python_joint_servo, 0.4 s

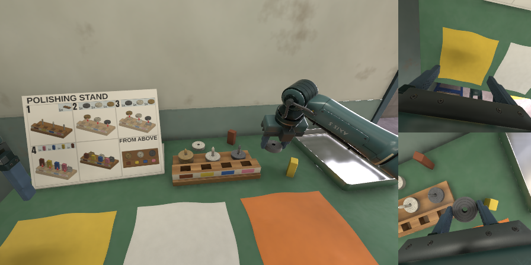R joints 70 46 -56 87 -119 93 40, 584 -303 120, 34 -5 -94, -13 -99 1, 55. L joints 125 73 -106 116 -73 102 44, 368 333 209, -1 0 -100, 1 -100 0, 110. Torso joints 317. Base. Head -6 31. Camera 119 -9 468, 85 -9 -52, -10 -99 0
right.servo_j([1.229, 0.803, -0.981, 1.527, -2.075, 1.632, 0.692])
right.gripper.move(0.055)
left.servo_j([2.190, 1.270, -1.855, 2.021, -1.269, 1.775, 0.762])
left.gripper.move(0.110)
torso.move(0.317)
base.move(0.000, 0.000, 0.000)
head.move(-0.101, 0.549)

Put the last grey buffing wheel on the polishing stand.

right.servo_j([1.301, 0.575, -1.038, 1.302, -2.125, 1.590, 0.616])
right.gripper.move(0.050)
head.move(-0.100, 0.551)
